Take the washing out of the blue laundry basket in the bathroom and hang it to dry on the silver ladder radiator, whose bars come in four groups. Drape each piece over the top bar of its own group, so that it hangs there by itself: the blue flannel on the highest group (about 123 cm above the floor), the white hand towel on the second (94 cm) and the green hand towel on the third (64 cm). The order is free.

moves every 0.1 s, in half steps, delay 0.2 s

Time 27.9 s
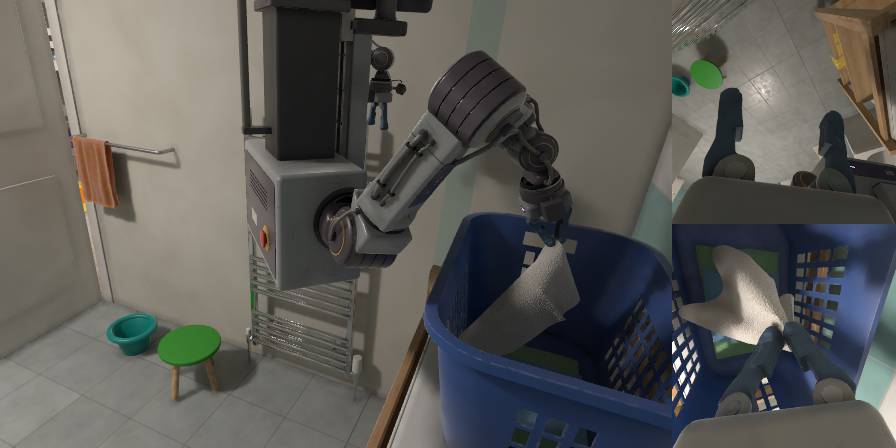C523 R603575418546589506589455491001e540512371 L534551562500600500535500406072e493508521

R519368541497478465500e492490513
R516368543499478466500e491488519
R516370543499478466500e491488523
R515376540498478467500e491488525
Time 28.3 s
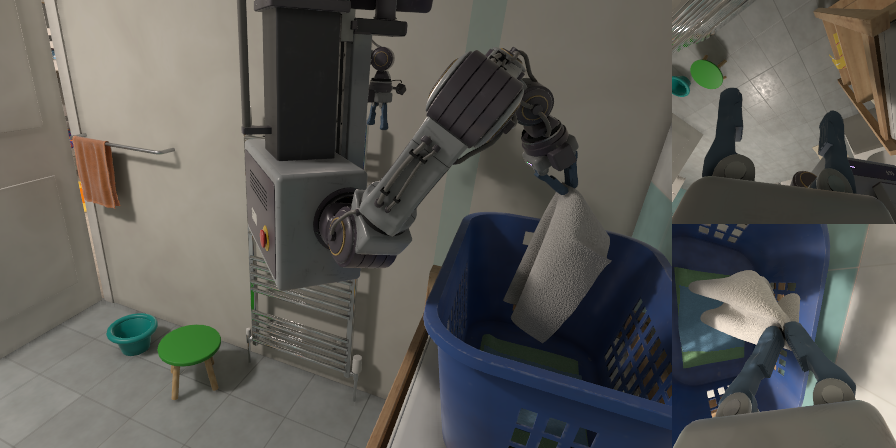C523 R606549425563576514576436505001e539511371 L534551562500600500535500406072e493507521

R515386536498480469500e491488525
R512412528499484476500e493490519
R508440519500490484500
R505468511499494490500
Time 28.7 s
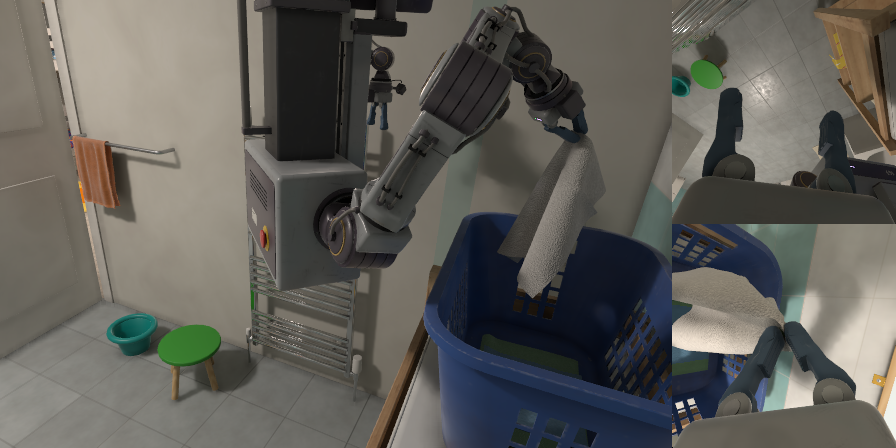C523 R608530432573565521564424513001e537509376 L534551562500600500535500406072e493508521

hold
hold
hold
hold
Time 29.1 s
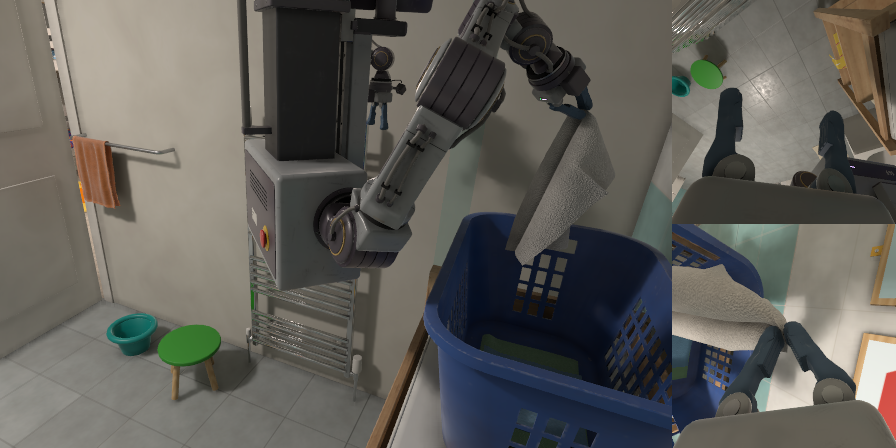C523 R610520435578558525555418518001e537508378 L534551562500600500535500406072e493508521

hold
hold
B500504503
B499511509
